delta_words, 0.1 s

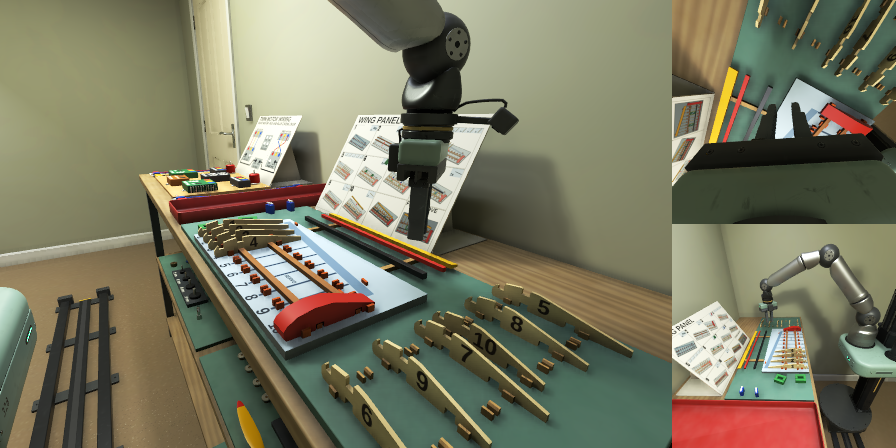R 116 142 436, -1 100 0, -39 0 -92, 21. Camera 250, 0 30 95, 100 -1 0

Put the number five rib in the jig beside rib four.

R right 53 down 1 near 25 cw 12 tipright 1
